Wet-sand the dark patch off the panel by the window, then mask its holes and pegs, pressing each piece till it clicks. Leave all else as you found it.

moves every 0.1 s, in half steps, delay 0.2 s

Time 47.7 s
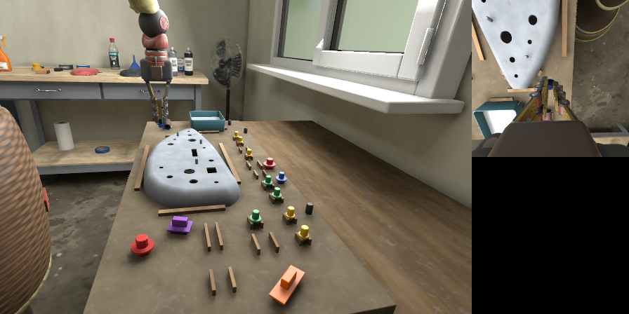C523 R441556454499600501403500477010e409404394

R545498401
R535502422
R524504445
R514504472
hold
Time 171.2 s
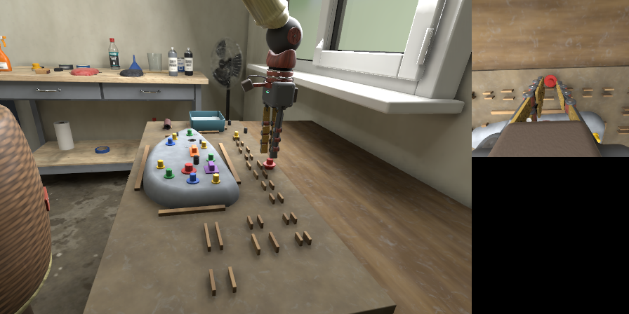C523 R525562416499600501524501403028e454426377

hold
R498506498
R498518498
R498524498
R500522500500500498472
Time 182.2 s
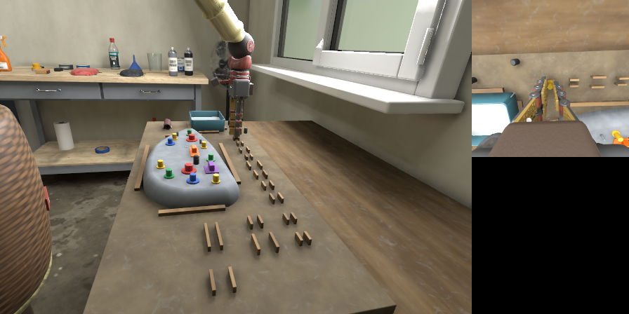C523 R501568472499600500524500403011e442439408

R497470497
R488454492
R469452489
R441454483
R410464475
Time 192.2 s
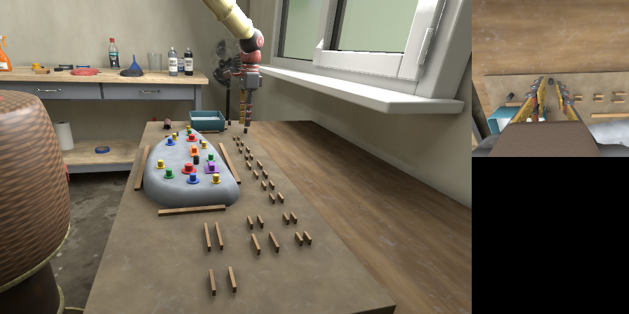C523 R510565494499600500524500403023e442444432

R499512496
R500506498
hold
hold
hold
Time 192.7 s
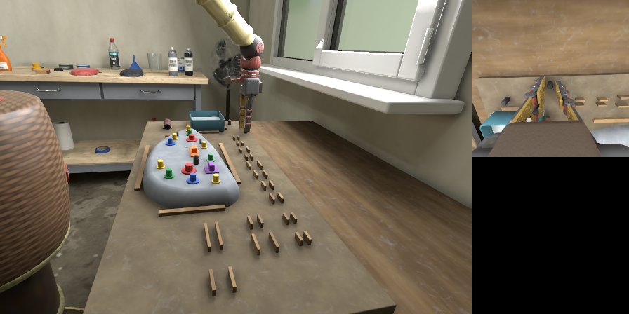C523 R511569494499600500524500403020e443446433

hold
hold
hold
R497482497
R497466495
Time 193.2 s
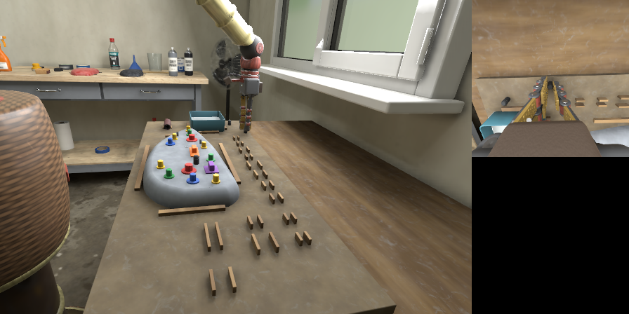C523 R511569494499600500524500403012e443446433

R493446485502502498500
R483440469500506500500
R466442442500512500500
R450454415500516502500
R439468397500520502500
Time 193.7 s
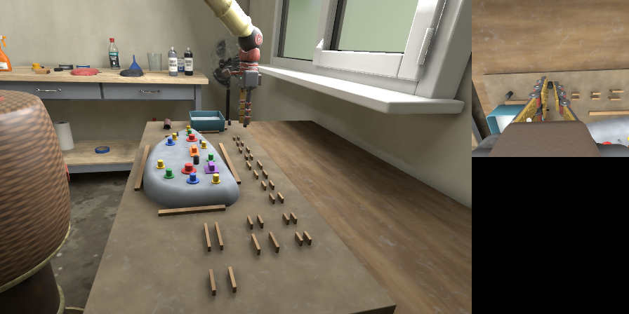C523 R508559490500600501521501402011e439433428

R434478390498522502500
R433488386498524502500
R433494386498524500500
R433496386498524500500
R433498386498522502500
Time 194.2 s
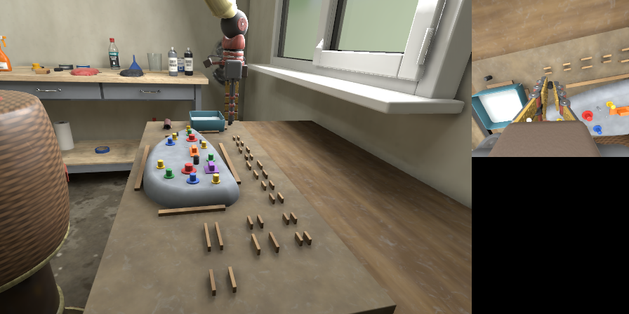C523 R493553464500600502503502400011e429413413

R436498392498522502500
R442500400498520502500
R453504422498516500500
R467506446498510500500
R484504473
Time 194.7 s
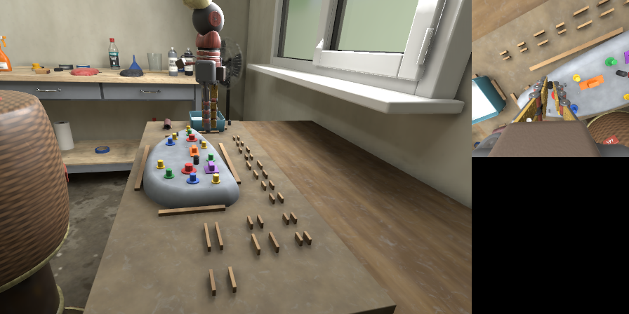C523 R477553437500600501484501401011e421402400

hold
R500498498
hold
hold
hold
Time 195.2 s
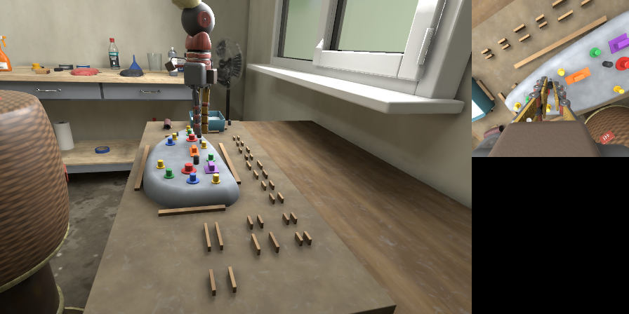C523 R474555432500600500481500402011e420402398

hold
hold
hold
hold
hold
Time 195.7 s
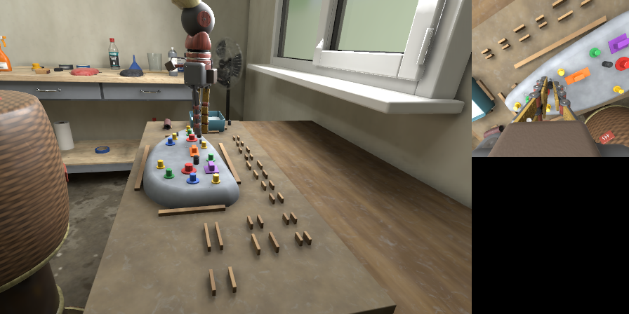C523 R474554432500600500481500402011e420402398

hold
R503498497
R507498496
hold
R501500496
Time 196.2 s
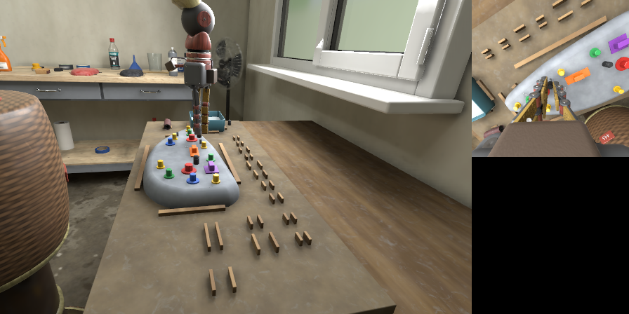C523 R475555432500600500481500402011e421402398

R497502497
R497506497
R500508498
R500508498
R500504498
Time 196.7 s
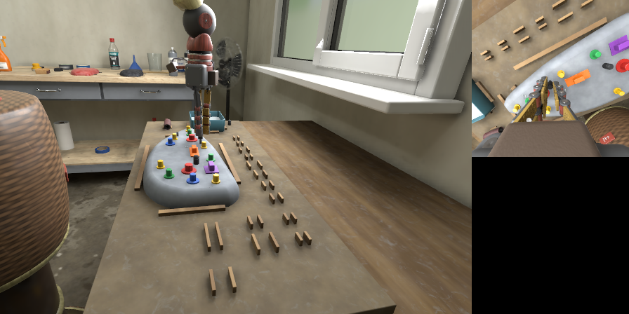C523 R475556432500600500481500402011e421403399

R498500498
hold
hold
hold
hold
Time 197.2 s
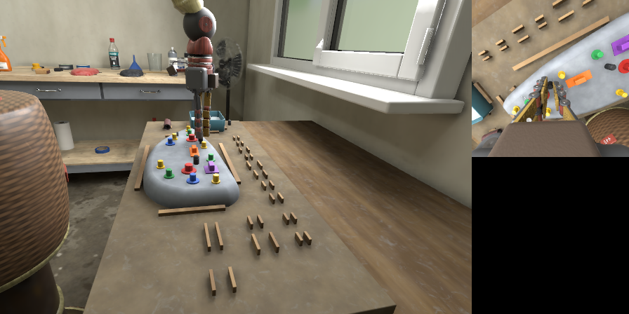C523 R475557432500600500481500402011e422403399

hold
hold
hold
R498502498
R498508498
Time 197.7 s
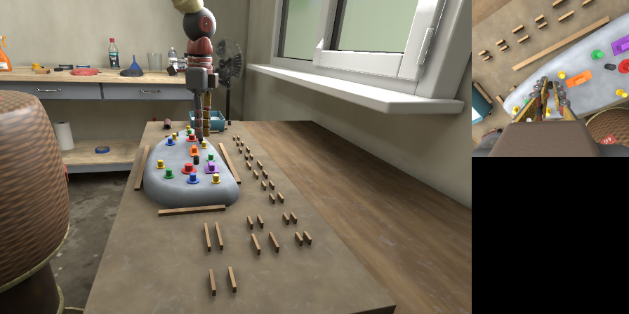C523 R475557432500600500481500402011e422403399

R495514497
R493518497
R491522496
R490530494
R488536492
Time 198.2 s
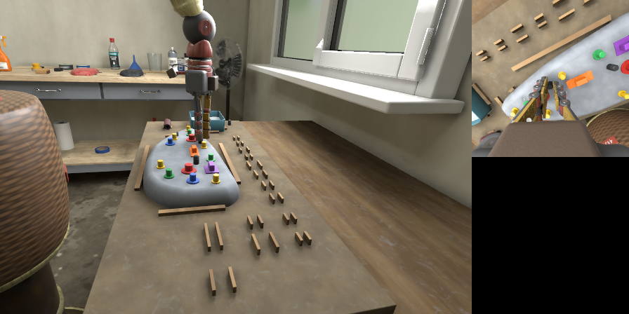C523 R475559432500600501481501402011e423404400

R486540493
R486542493
hold
hold
R488534492
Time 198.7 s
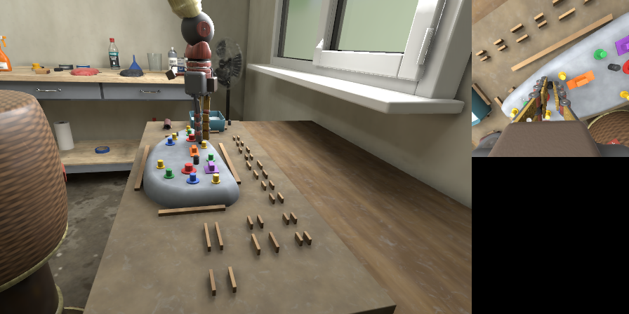C523 R475560432501600501481501402012e424406400

hold
R490524494
R493510497
R496500499501502504513
R496496499500502502500
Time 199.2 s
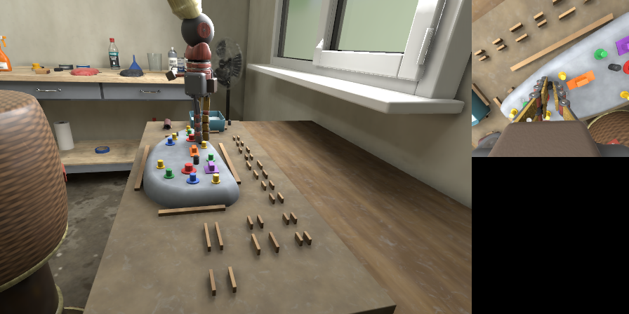C523 R475560432501600501481501402011e423406400

R496494499
hold
hold
hold
R502498498
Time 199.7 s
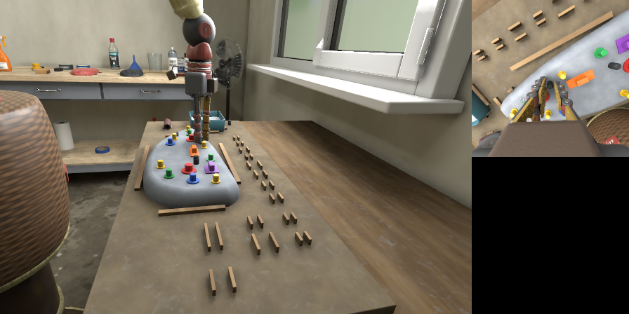C523 R475560432499600500480500402024e423405400

hold
hold
R500488498
R498478498
R500474498
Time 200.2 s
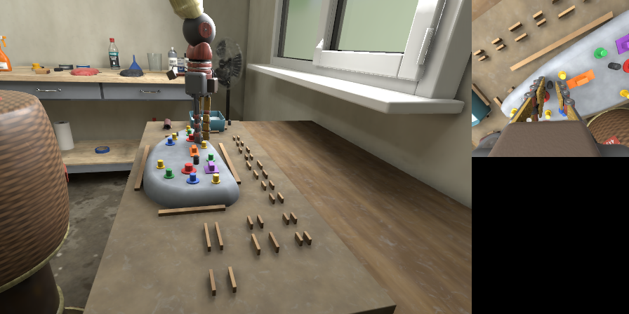C523 R475560432499600500480500402024e423405400

R498478498500498500476
R500486502
R503492505
hold
hold
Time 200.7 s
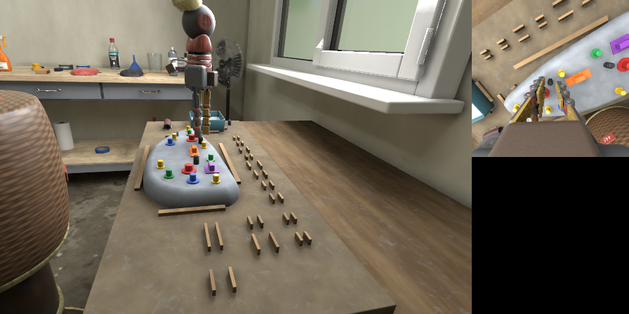C523 R475556433500600500481500402024e421403399

hold
hold
hold
hold
R500506498
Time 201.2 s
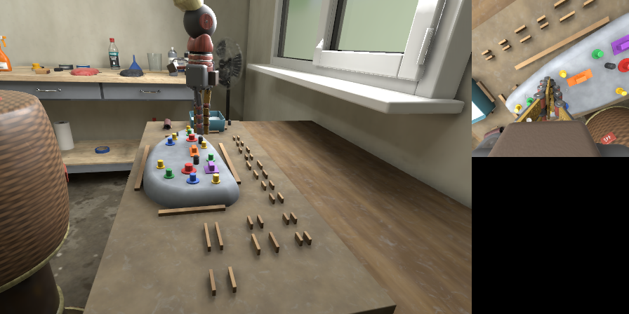C523 R475556433499600500481500402000e421403399

R498512498
R497516497
R495514497
R493522495
R492530494
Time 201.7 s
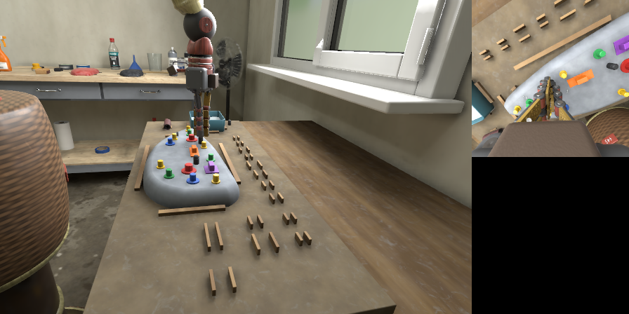C523 R475557433500600500481500402000e422404400

R490536492
R488542492
R488544492
hold
hold
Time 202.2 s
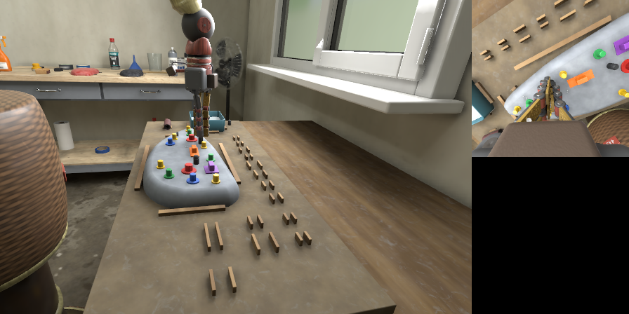C523 R475558433501600501481501402000e423404400

R493522495
R495504497
R498492498
R500486498
R500484498
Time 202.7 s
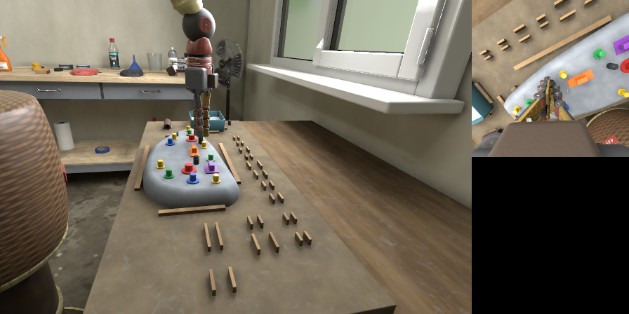C523 R475557433499600500481500402000e422404400

hold
hold
hold
hold
hold
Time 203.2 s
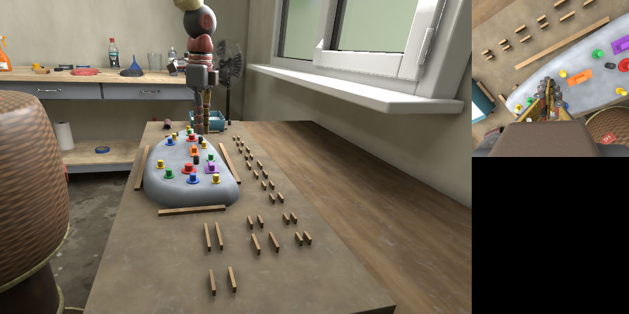C523 R475556433499600500481500402000e421403399

R504492526
R511488559
R520488596500498500500
R525494617500496500500
R528496629500496500500
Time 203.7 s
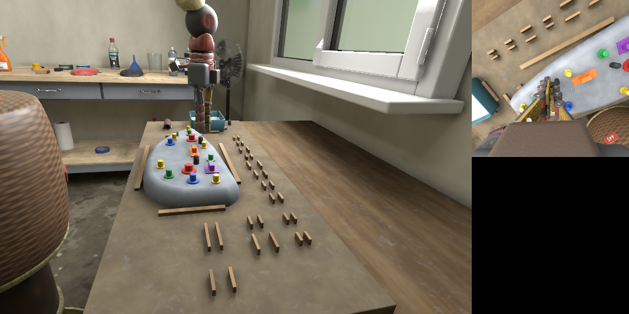C523 R477554441499600500481500402000e422405405

R528496631502496500500
R526496630502496500500
R526496630502496500524
R528496631502496500500
R528496631
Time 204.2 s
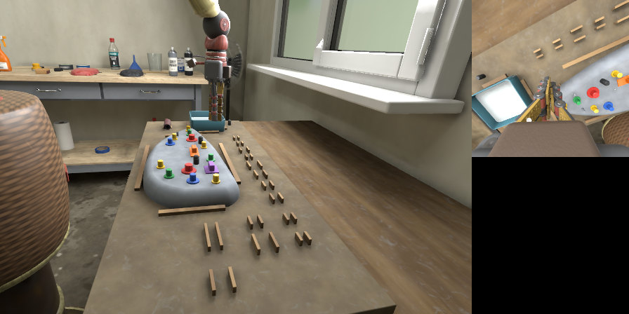C523 R484554474499600499485499401000e426417422

R528500631504496499500
R527504627
R526516615502496500500
R520526598
R514538562
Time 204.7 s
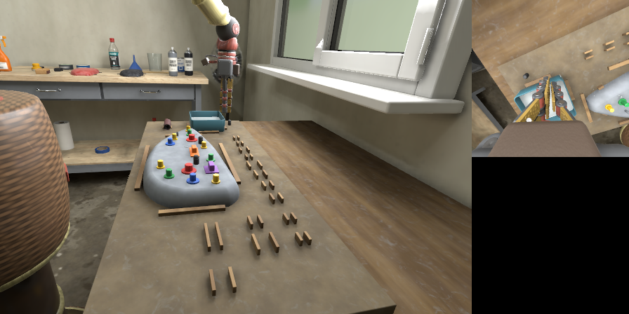C523 R491555508499600499488499401009e431437440

R507538529
R503524503
hold
hold
hold
